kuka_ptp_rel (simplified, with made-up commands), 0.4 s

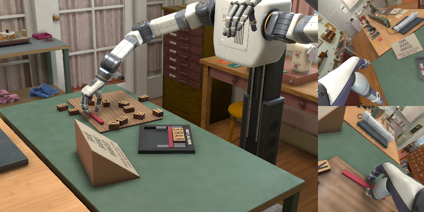R joints 54 56 -72 87 43 -48 48, 621 -347 46, 0 0 -100, 100 -7 0, 22, tips 15 28 124, 23 66 125, 6 65 125, -10 40 66, -22 39 60. L joints 115 70 -72 108 88 -98 37, 477 346 500, 0 0 -100, -100 0 0, 96, tips 15 12 123, 21 -106 124, 4 -106 125, -13 -107 122, -28 -104 102. Torso joints 799. Base. Camera 1408 1172 744, -56 -74 -37, -80 60 1

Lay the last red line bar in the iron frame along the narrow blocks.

R: PTP_REL {A1 -1.38, A2 -1.02, A3 -0.13, A4 -1.80, A5 -1.24, A6 1.69, A7 0.38}
R: GRIP(13.0)
R: SET_thumb({thumb_x -0.1, thumb_y 5.3, thumb_z -0.1})
R: SET_index({index_x -0.5, index_y -4.3, index_z -0.3})
R: SET_middle({middle_x 0.0, middle_y -5.2, middle_z -0.1})
